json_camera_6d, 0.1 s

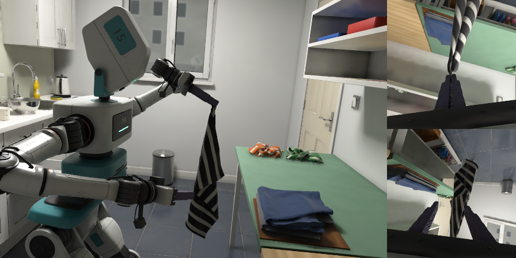R -42 210 1018, 51 18 84, -84 -11 53, 69. L 85 -103 1230, 84 54 1, -13 17 98, 3. Base. Camera 1353, 7 -98 -20
{"right": {"position": [-0.042, 0.210, 1.018], "rotation": [-0.192, 0.977, -0.093, -0.839, -0.114, 0.532], "gripper": 0.069}, "left": {"position": [0.085, -0.103, 1.230], "rotation": [-0.522, 0.826, -0.212, -0.126, 0.171, 0.977], "gripper": 0.003}, "base": [0.000, 0.000, 0.000]}

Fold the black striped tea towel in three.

{"right": {"position": [-0.042, 0.210, 1.018], "rotation": [-0.192, 0.977, -0.093, -0.839, -0.114, 0.532], "gripper": 0.069}, "left": {"position": [0.085, -0.103, 1.230], "rotation": [-0.522, 0.826, -0.211, -0.125, 0.171, 0.977], "gripper": 0.000}, "base": [0.000, 0.000, 0.000]}
